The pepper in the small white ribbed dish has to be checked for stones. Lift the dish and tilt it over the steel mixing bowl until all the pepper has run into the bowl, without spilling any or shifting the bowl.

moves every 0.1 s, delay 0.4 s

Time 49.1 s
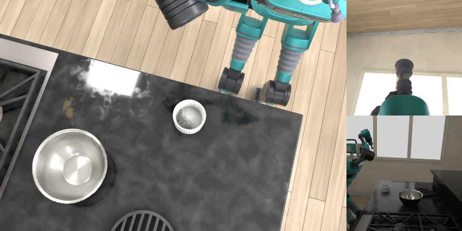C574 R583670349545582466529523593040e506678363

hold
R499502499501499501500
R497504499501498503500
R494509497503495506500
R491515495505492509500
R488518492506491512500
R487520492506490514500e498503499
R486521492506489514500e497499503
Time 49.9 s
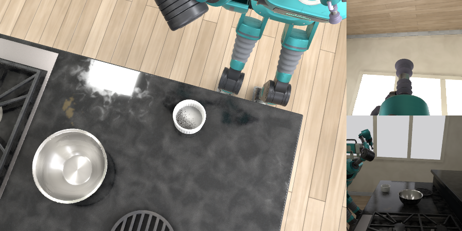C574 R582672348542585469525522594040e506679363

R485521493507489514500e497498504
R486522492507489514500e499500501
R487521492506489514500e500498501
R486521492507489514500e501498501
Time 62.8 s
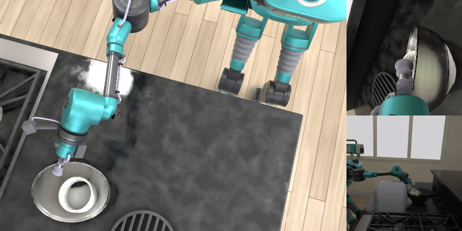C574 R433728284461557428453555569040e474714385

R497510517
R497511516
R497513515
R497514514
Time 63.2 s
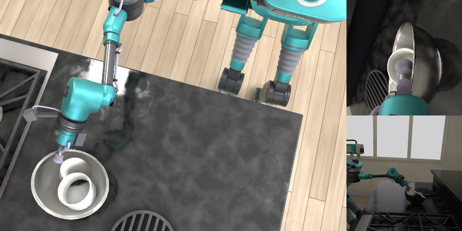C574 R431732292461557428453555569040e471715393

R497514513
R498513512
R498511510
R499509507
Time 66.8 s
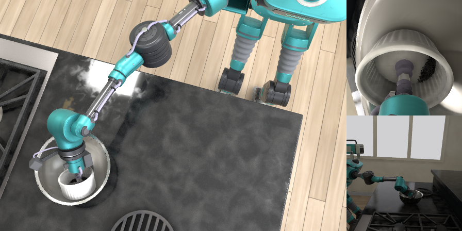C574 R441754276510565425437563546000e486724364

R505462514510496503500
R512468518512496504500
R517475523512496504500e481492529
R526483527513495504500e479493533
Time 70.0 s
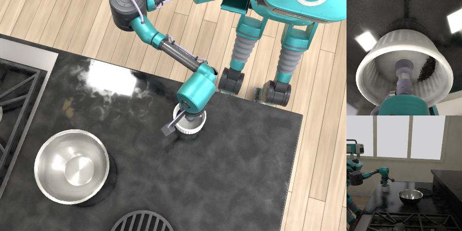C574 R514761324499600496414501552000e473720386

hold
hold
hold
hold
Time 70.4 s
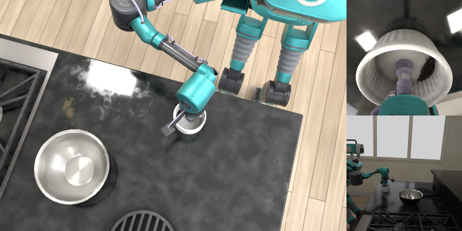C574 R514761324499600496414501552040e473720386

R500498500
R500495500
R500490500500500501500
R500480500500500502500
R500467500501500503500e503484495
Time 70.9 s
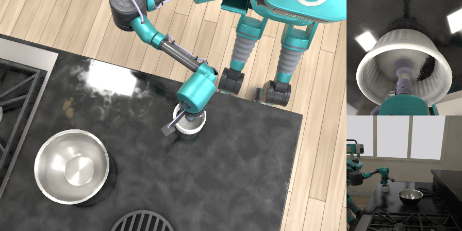C574 R514761324499600496414501552040e473719386

R502464500501499507500e505480491
R505472500501498513500e510481484
R507482500502498516500e512482481
R509491500502497518500e514478481
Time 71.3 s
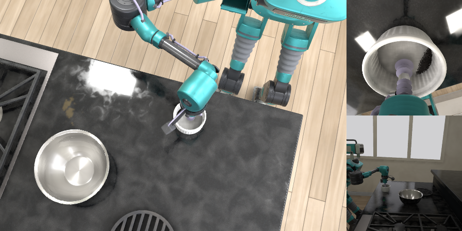C574 R514752324497600497414499552040e474715385

R509496501502497518500e516473483
R509498501501498518500e519472483
R509499501502498518500e522471483
R509498500502497518500e525470483
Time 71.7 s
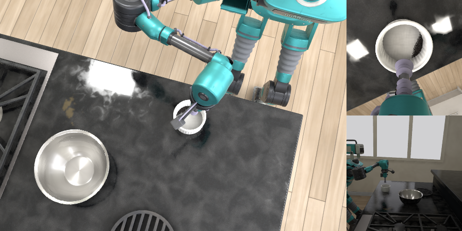C574 R517743324474597498415478548040e479707377

R509498500502497518500e528470484
R509499500501497518500e530475483
R509501500501498518500e533478482
R509503500502498518500e534484481
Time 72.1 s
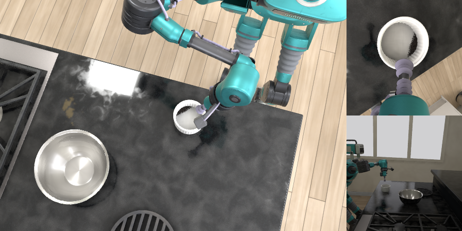C574 R520743324452587500422457545040e488694370

R510505500502497518500e532494479
R511506500502497518500e537494479
R511507500502497518500e541492481
R511508499501498518500e545493483
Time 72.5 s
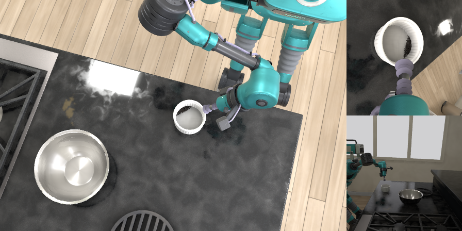C574 R524742324429570499435436541040e502684362

R510508499501498518500e545497484
R509506500502497516500e539501487
R507505500501498513500e533501491
R505504500501499509500e526501494
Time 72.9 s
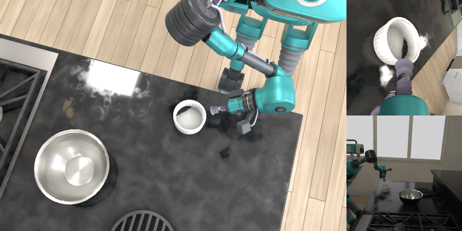C574 R529745324412548498455418536040e520681353

R503503500501499505500e516500497
hold
R500500500
hold
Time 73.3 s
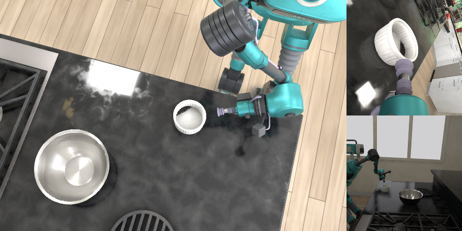C574 R532748324404527496473410534040e535681349

hold
R497503500499500502460
R492507500499500504500
R485513499500500507500
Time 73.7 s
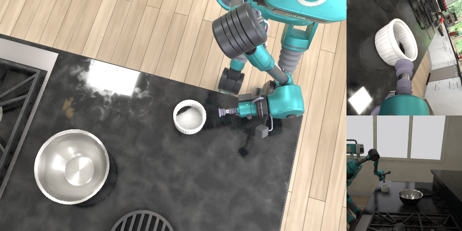C574 R533748324403524495476409533040e537681349

R481517499500500508500
R483515499500500506500
R487510499500500503500
R491507500
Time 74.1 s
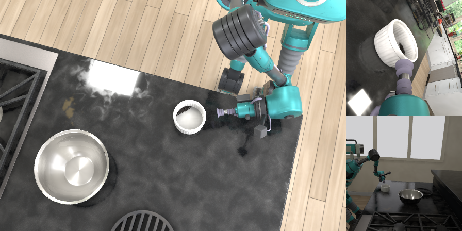C574 R530751324402520495480408534000e537684347

R493505500
R495503500
R498502500
hold
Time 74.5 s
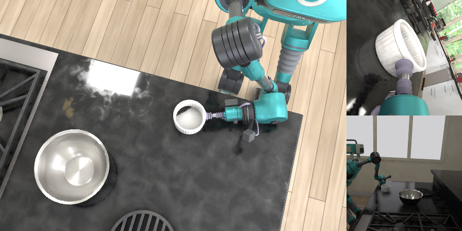C574 R523756323401512495487407533000e536689344

hold
hold
R499497500
R498491500
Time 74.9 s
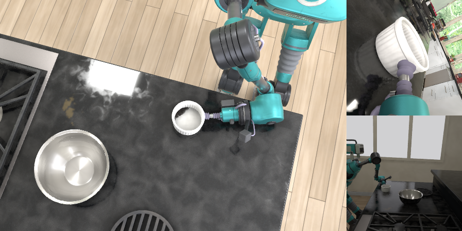C574 R522757323401512495487407534000e535689344

R497480499499500498500
R495471497497500496500
R490462495495499493500
R485456493494499491500e477464533
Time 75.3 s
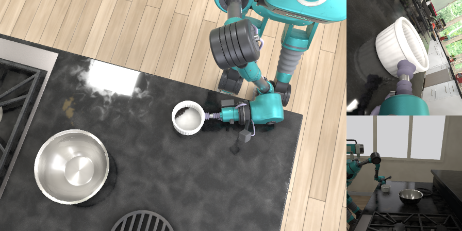C574 R522756323401512495487407533000e534688345

R479456491493499490500e471470536
R474460488492498489500e455486535
R467467484492498489500e442505530
R461475482493499489500e441519525
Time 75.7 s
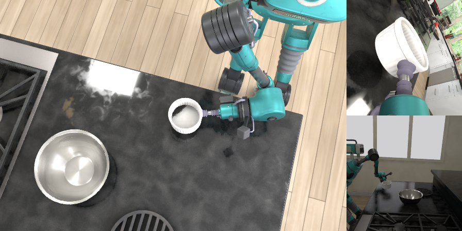C574 R518742322402521493478410538000e526674356

R457484480494499490500e447528520
R455490479493499491500e454533516
R455494479493499492500e462535513
R454496479494499492500e470534511
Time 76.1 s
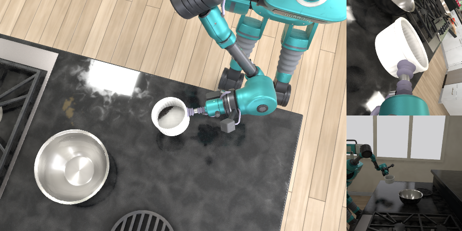C574 R503725315408538488461422549000e504675370

R455496479494498491500e478529509
R455495479494498491500e484522508
R455496478494498491500
R456497478493498491500
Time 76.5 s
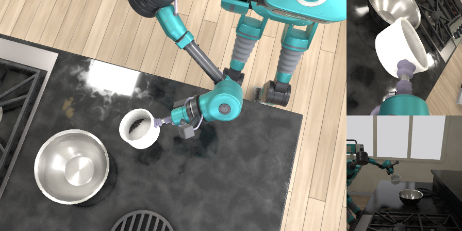C574 R483722306415549483450433555000e486689376

R459502479493498491500
R462508480493498491500
R469514483494499492500
R476517486495499493500
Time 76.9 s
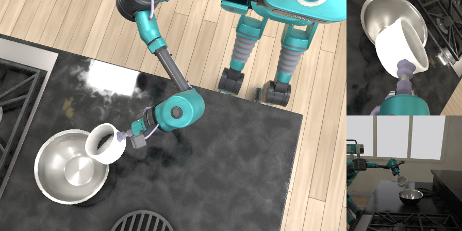C574 R462720297423559476441446560000e482696379

R486514490496499495500
R493509494497499496500
R498504496
hold
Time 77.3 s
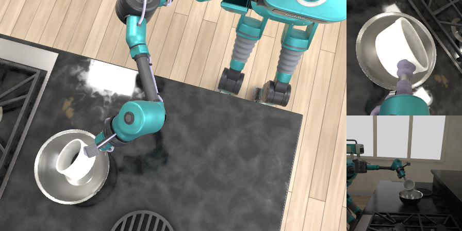C574 R448724291430565471435458563000e481701376

hold
hold
hold
hold
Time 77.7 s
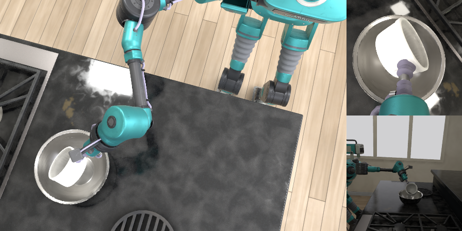C574 R444727289433567468433463564000e481703375

hold
R502499500
hold
hold
R500500500
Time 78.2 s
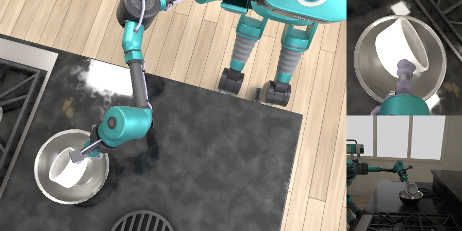C574 R445727288433567468433463564000e481703375

hold
R500500500496504498500
R500499500488511494500
R500499500480519491500e499502500
R500500500474526488500
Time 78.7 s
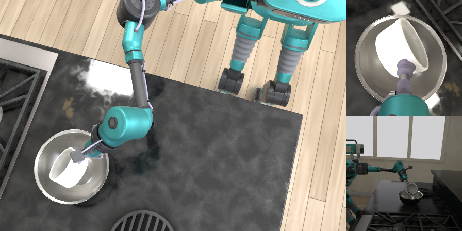C574 R445727288433567468433464565000e481703375

R501500500471529486500
R500500501470530485500
R500500501471529485500e499503500
R500499500473527487500
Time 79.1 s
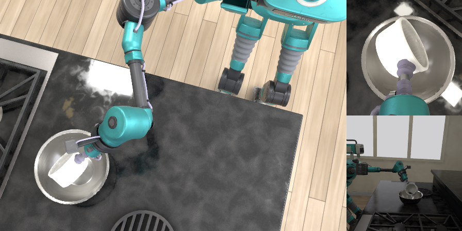C574 R445727288433567468450492586000e481704375

R500499500476524489500
R500500500479521490500
R500499500480519490500
R500499500482518491500
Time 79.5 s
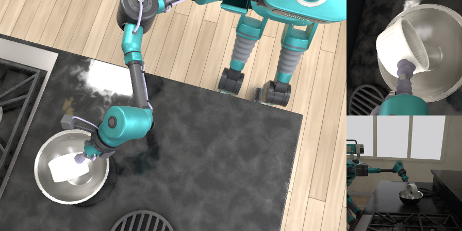C574 R445727288433567468499543590000e480706375

R500499500484516493500
R500499500485515494500
R501501502486512496500
R504503504485509501500
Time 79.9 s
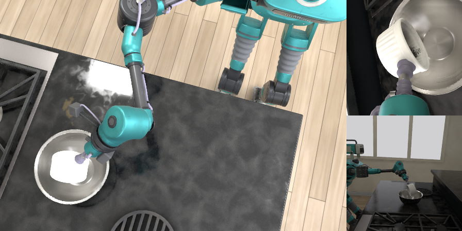C574 R445727288433567468531564570000e480708375

R505505506484507505500e490506515
R505506507485506507500
R506505507485506506500
R506505507485506506500
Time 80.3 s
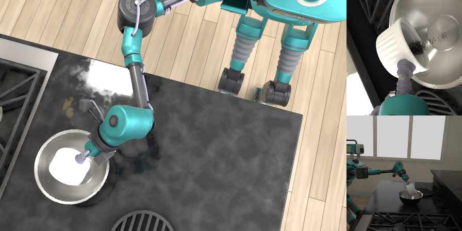C574 R446728289430563466543575550000e478711377

R505504507485506506500
R504504506486506505500
R504504505488505505500
R503503504491504504500
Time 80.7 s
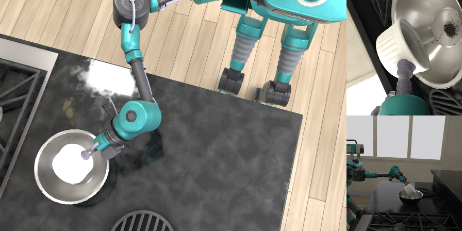C574 R448731293420545459538589525000e475715382

R502502502495502502500
R501501501498501501500
hold
hold
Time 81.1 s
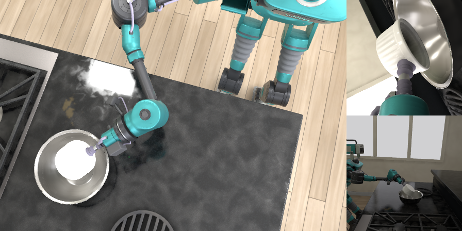C574 R450732295415533459534594507000e474718384

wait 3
R500499500
hold
hold
R499496500502499499500
R499492500506498497500
R499488500510497495500
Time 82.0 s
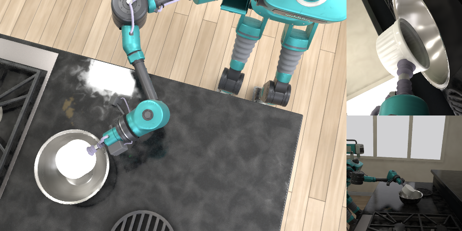C574 R450732295415533459533594506000e474719384

R499484499512496493500
R499483499514495492500e503483496
R499483499514495493500e505482495
R499484500513495493500
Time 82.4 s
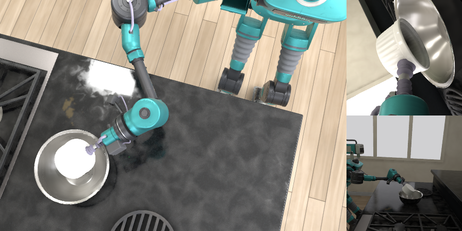C574 R449729295419543460539590518000e474716384

R499486500513494495500
R500491500519486503500
R500497500527477511500
R500499500532471516500
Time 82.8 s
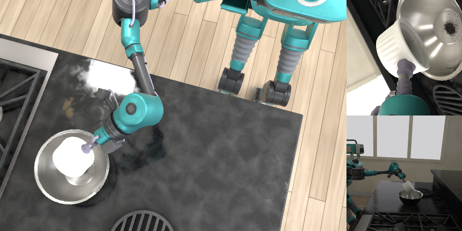C574 R449723294427558465546581537000e476710382

R500499500535468518500
R501499500536467518500e502489501
R501500500536467518500
R501499500536466518500
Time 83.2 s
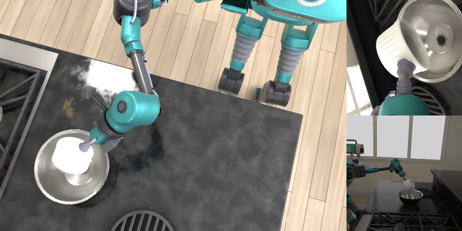C574 R449720294430563466520562576000e477706381

R500500500536467518500
R500499500535467518500
R500499500534468517500
R500500501531472516500
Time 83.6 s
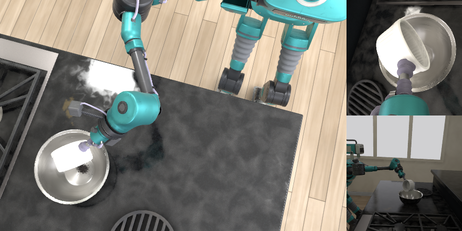C574 R449720294430563466458503591000e478703381

R501499501526477513500
R506500502516487508500
R512500505506496505500
R524500510502501505500
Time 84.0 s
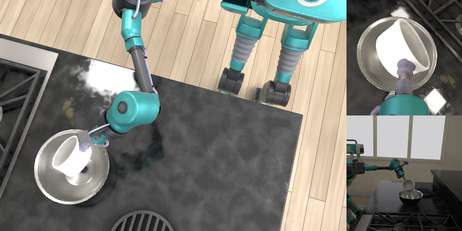C574 R449720294430563466432456558000e478700382

R535500514502503507500
R542501517503503509500
R546501518504503509500
R548501519504504509500
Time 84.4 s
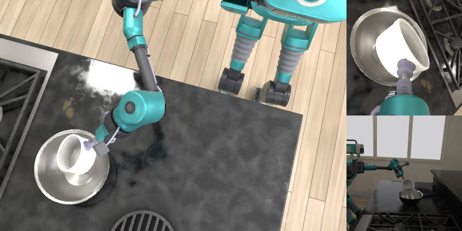C574 R455721297427560468432441543000e478699383

R549501519504504510500
R549502519504504510500e514488483
R549502519503504510500e522477481
R549503519503504510500e535461480
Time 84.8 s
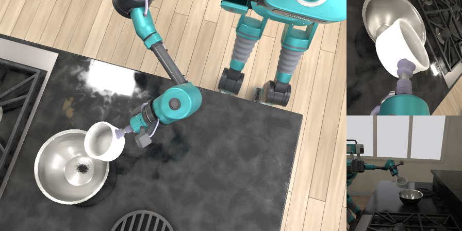C574 R477721305417550476445428542000e480697381

R549506519504504510500e547454479
R547510519504505510500e554460477
R544516519504505510500e558473474
R539526517504504511500e557487470
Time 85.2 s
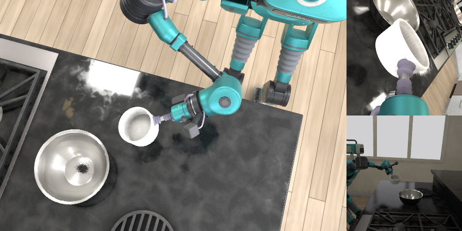C574 R499723313409537482459418540000e490687373

R534534514504504510500e553503467
R524542509503504508500e544517466
R514547506503503507500e542522469
R507544504502502505500e538521476
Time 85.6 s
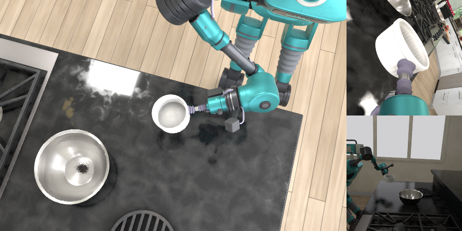C574 R517732321403523490475410537000e514675362

R505536502501501503500e525522482
R503525501501500502500
R501515500
R500506500
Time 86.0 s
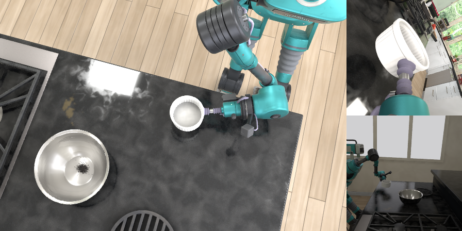C574 R522749323401514495485407534000e532683348

hold
hold
R500501500501500499530
hold
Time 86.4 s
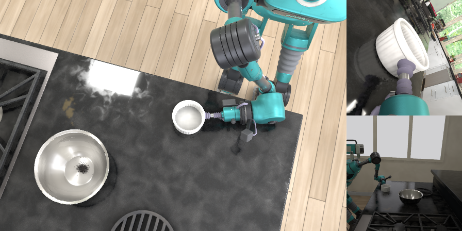C574 R523757323401512495487407534000e536689344

hold
hold
hold
hold
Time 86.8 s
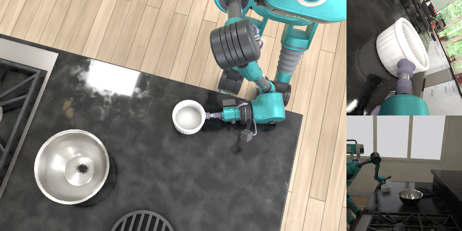C574 R523757324401512495487407534000e535689344

hold
R501500500
R505498500
R510496500
R515489501500500498500
R520479501500500494500
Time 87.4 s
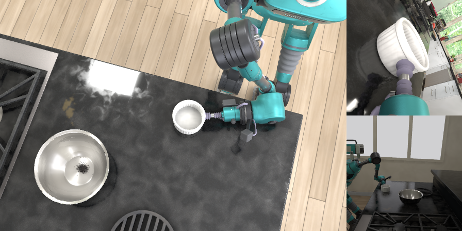C574 R523757324401513495487407533040e535689344

R518469501500501490500
R511462501501501486500
R506460500501500483500
R504463500501500484500
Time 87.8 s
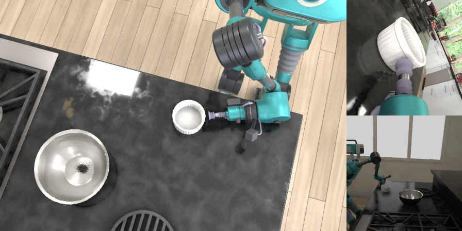C574 R529753324401515495484407533040e537685346

R503471500501500487500
R502480500501500492500e490488515
R501489500500500496500e497492509
R501496500
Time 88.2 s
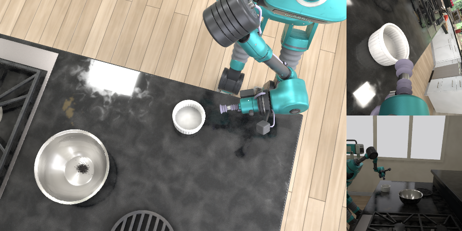C574 R534735324408539496461414533040e528672358

hold
hold
hold
hold
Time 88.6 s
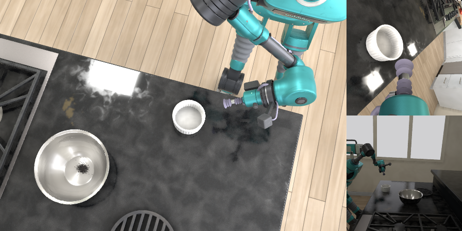C574 R534729324412547495454417532040e525669362

hold
hold
hold
hold
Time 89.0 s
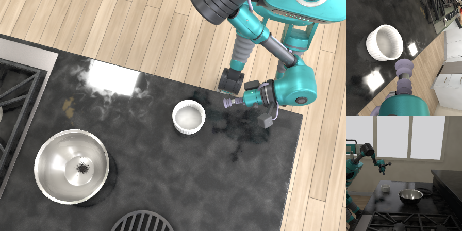C574 R534729324412547496454417532040e525669362

hold
hold
hold
hold
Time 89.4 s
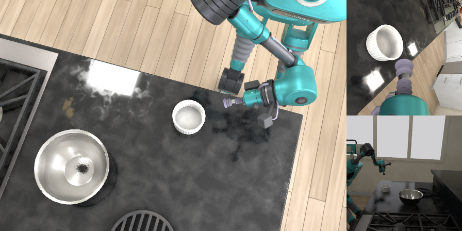C574 R534729324412547496454417532040e525669362

done
